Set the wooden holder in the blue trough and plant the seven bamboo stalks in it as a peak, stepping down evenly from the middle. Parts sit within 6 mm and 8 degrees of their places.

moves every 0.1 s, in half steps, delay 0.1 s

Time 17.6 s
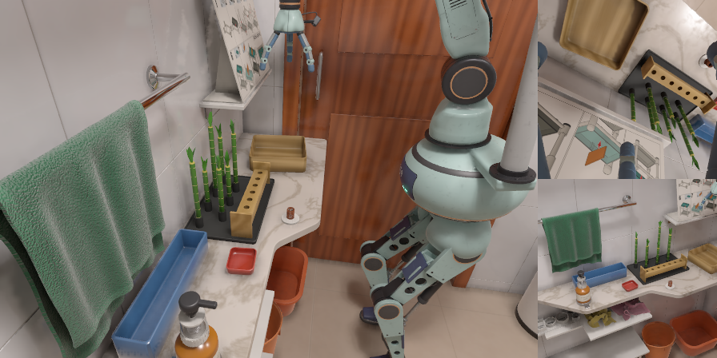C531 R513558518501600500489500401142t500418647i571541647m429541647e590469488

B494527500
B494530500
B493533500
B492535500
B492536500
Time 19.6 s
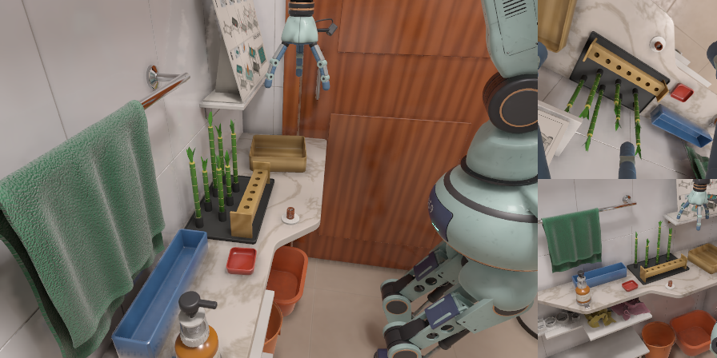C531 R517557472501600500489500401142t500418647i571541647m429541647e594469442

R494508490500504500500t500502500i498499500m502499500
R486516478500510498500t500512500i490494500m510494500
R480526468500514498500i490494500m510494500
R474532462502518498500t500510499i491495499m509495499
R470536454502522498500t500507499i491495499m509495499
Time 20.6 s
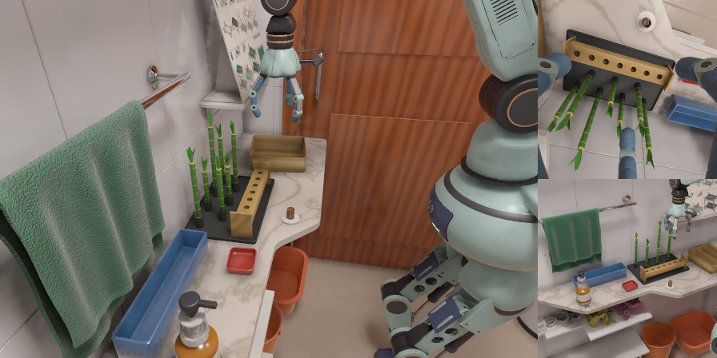C531 R505573453504600502459504409096t500439646i546527647m454527647e583474439

R464546442502528502500t500509500i490494500m510494500
R464546442502528504500t500509500i490494500m510494500
R462544442502528504500t500509500i490494500m510494500
R464544442502530504500t500511500i490494500m510494500
R464546442502530504500t500512500i490494500m510494500
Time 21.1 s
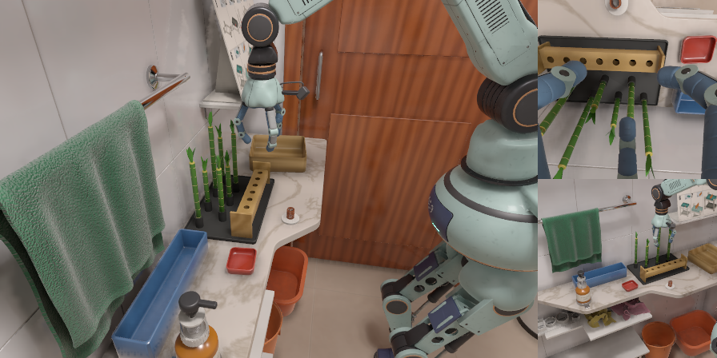C531 R495585437503600504437505423064t500453646i532518647m468518647e572481434

R464544444502528506500t500512500i496497500m504497500
R464546442502530506500t500512500i496498500m504498500
R464546442500530508500t500503500
R464546442500530508500t500505498i489494496m511494496
R464544444500530508500t500505500i499499500m501499500
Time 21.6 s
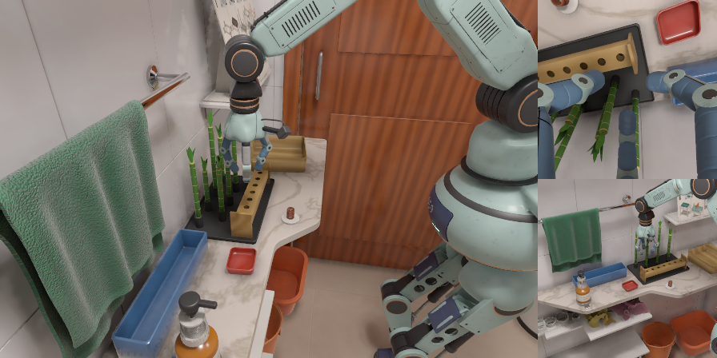C531 R485598421499600506418503443042t500468646i524514647m476514647e562491427

R464544442498532510500t500506499i494497498m506497498
R464546442498532510500t500512497i489493495m511493495
R466544442498532510500t500501501i504502501m496502501
R466546444496532510500
R464546444496532512500t500495502
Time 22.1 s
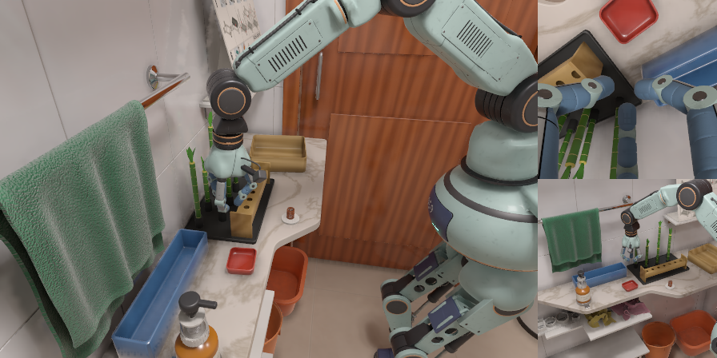C531 R476610405493600507405495471025t500477645i517510644m483509644e554502419

R464544444496532512500
R464544442494532512500
R466542444492530512500
R470538452492528512500
R474534458494524510500
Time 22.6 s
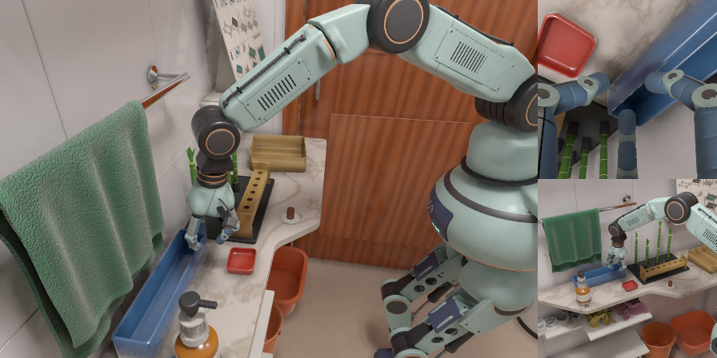C531 R466622390485599505401485500038t500473646i523513646m477513646e548515410

R480528466494520508500
R484520474494516506500
R488512482496510506500
R494510490498506504500
R498504496
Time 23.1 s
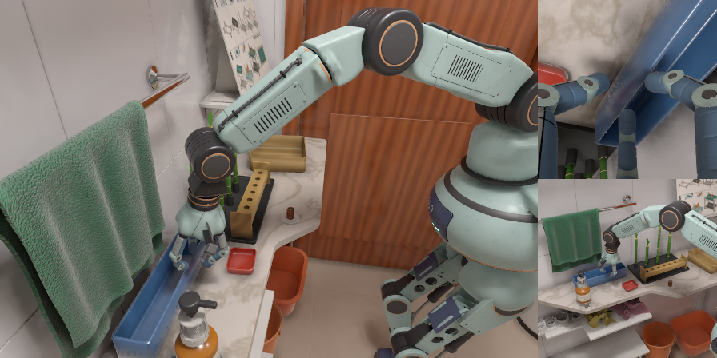C531 R462628383480598503403479516038t500473646i523513646m477513646e546523406

hold
hold
hold
R488504506
R478510512
R476520514500498500500
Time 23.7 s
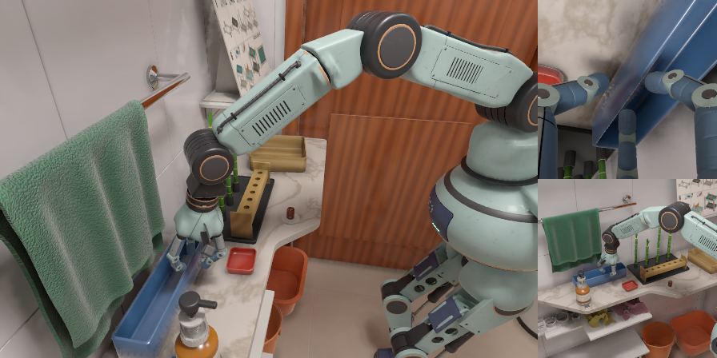C531 R460629383479598503404479516038t500473646i523513646m477513646e545524406

R480526510
R490530504
R498530500
R502522500
R502514500
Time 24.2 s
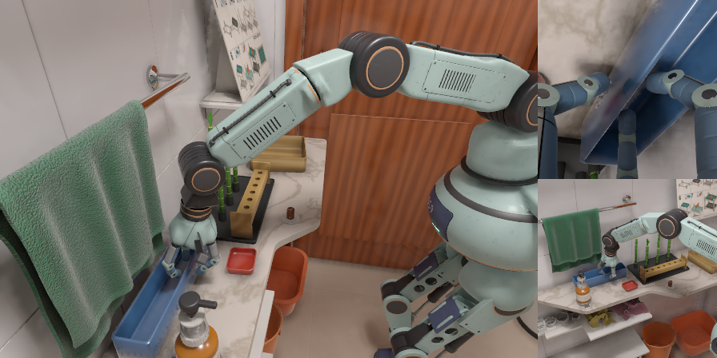C531 R457636385479598503403479516038t500473646i523513646m477513646e543532407

R502508500
hold
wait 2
Rt500505500i496498500m504498500
hold
Rt500505500i496498500m504498500
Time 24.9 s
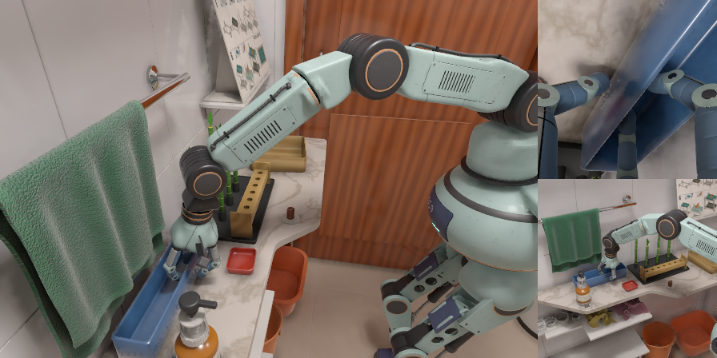C531 R457637385479598503403479516034t500475646i522513646m478513646e543533406

Rt500505500i496498500m504498500
Rt500505500i496498500m504498500
Rt500505500i496498500m504498500
Rt500505500i496498500m504498500
Rt500505500i496498500m504498500
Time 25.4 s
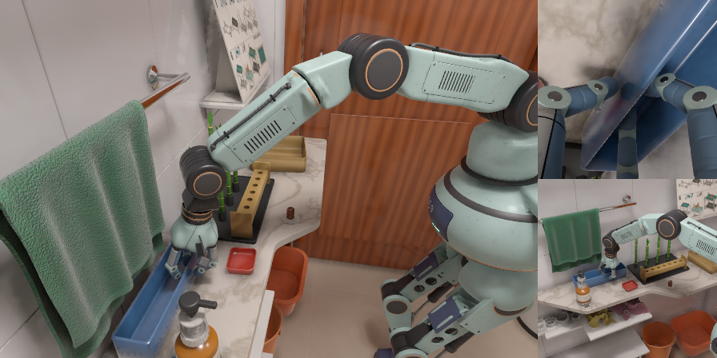C531 R457637385479598503403479516022t500483646i517510646m483510646e543533406

Rt500505500i496497500m504497500
Rt500502500i496497500m504497500
Rt500499500i496497500m504497500
Ri495497500m505497500
Ri495497500m505497500
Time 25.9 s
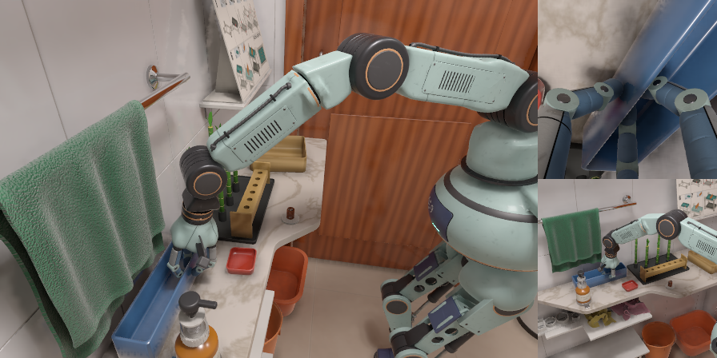C531 R457637385479598503403479516012t500486647i512507647m488507647e543533407

Ri495497499m505497499
Ri494496499m506496499
Rt500504498i495496497m505497497
Rt500509496i489493493m511493493
Rt500514493i484490488m516490488
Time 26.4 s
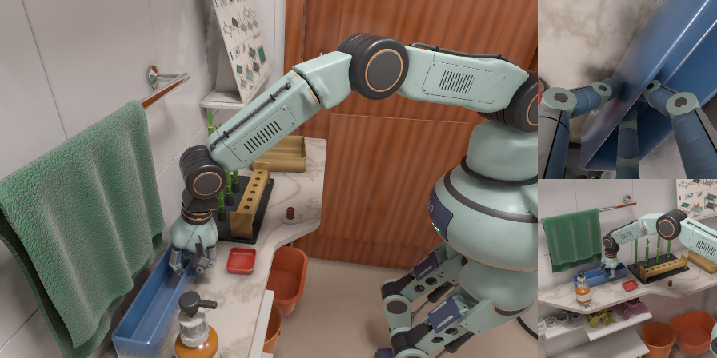C531 R457637385479598503403479516006t500485647i507505648m493505648e543533407

Rt500514492i483489487m517490487
Rt500514493m517490488
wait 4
R498496500
hold
hold
R512496508500502500500
R524496516500504500500
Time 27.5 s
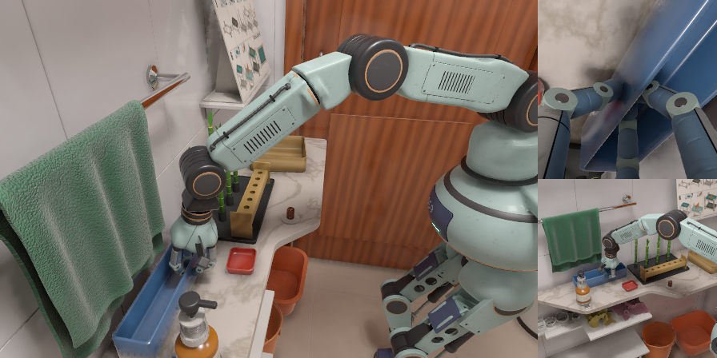C531 R457637385479598503403479516002t500487646i506504646m494504646e542533407

R534496520500504500500
R540496518500506500500
R542496514500506500500
R540496510500506500500
R530496506
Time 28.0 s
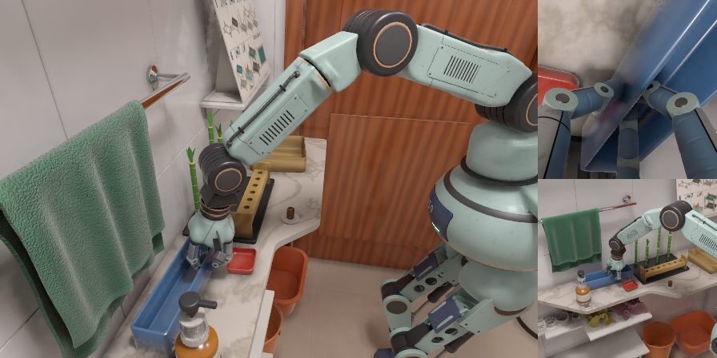C531 R466637389479598504404479520002t500487646i506504646m495505646e545523408

R520496502
R510496500
hold
hold
hold
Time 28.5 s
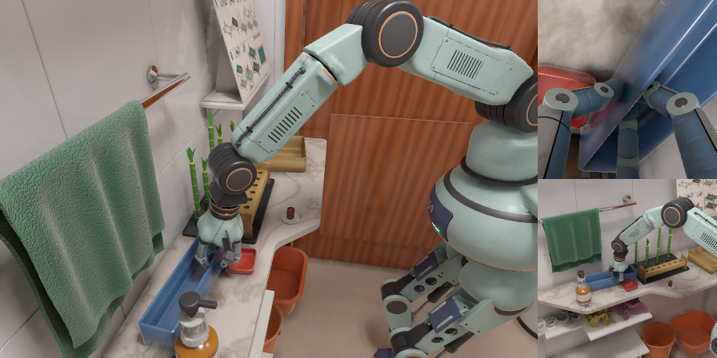C531 R470637390480598504405479521002t500487646i506505646m494504646e546520409

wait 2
R500494500t500507497i491495495m508495495
Rt500501500i499500500m501500500
R500494500t500498500i502501500m498501500
R500492500t500497499i504502499m497502499
R500488500t500491499i511506500m489506500
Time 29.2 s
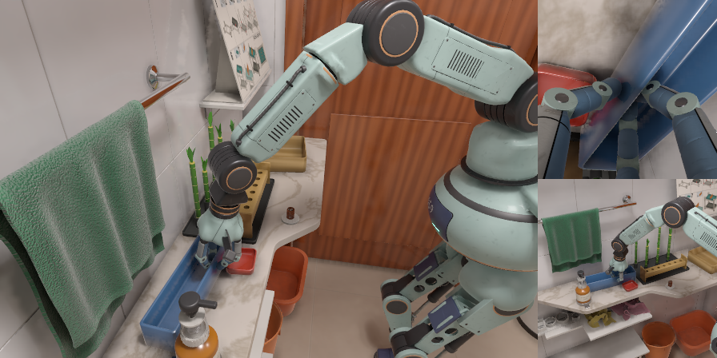C531 R470636390479598504405479521006t500485647i507505647m493505647e547519409

R502484500t500485499i514508500m486508500
R504466502500500502500t500490500
R508448506500496502500t500498500i507503500
R522442522502486498500m496501500
R538444542502478492500
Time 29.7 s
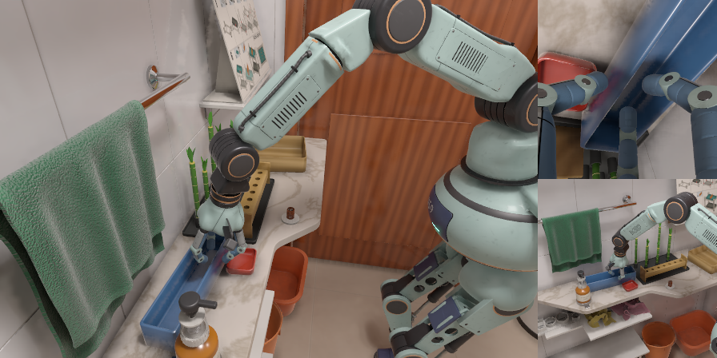C531 R470629390478598504405478520035t500472646i521513646m480513646e549513410

R552448556502470488500
R562452566502464484500
R564456574500460484500
R560458578496460486500
R552464582494460488500
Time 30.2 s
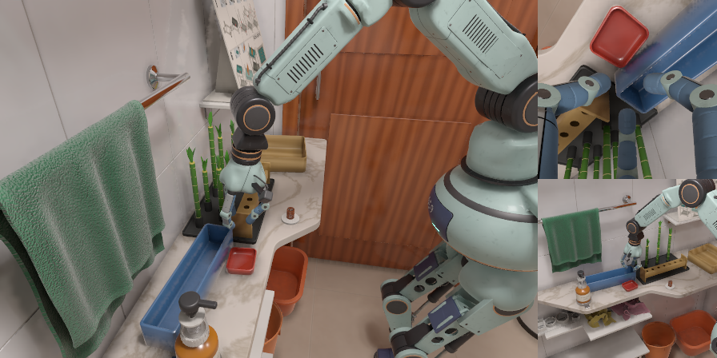C531 R484615405487599500401487492036t500474646i522513646m477513646e558496420

R546470586494458490500
R538478588492460492500
R532482588490460496500
R526488588488462500500
R524490588488464504500
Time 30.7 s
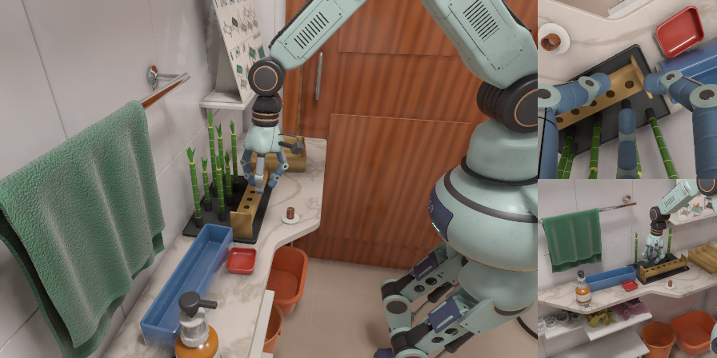C531 R497607430496599488412491454036t500474646i522513646m477513646e566487436

R522494588488464506500
R520494588488464510500
R516498590488464514500
R512500590488464518500
R506506590490464522500
